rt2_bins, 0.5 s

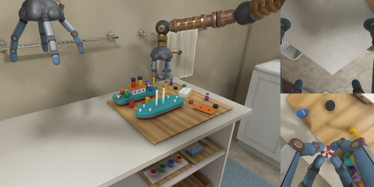R 801 -208 102, 1 0 -100, -21 98 0, 26, tips 0 -23 178, 23 -1 178, 1 23 178, -22 0 178. L 639 414 348, 0 0 -100, 0 -100 0, 195, tips 0 110 179, 110 0 179, 0 -110 179, -110 0 179. Camera -106 504 501, 77 -48 -42, -53 -85 0

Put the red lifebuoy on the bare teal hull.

0 62 146 149 128 129 110 240 128 128 128 128 128 128 128 128 128 128 128 128 128 128 128 128 128 128 0 128 128 128 128 128 128 128 128 128 128 128 128
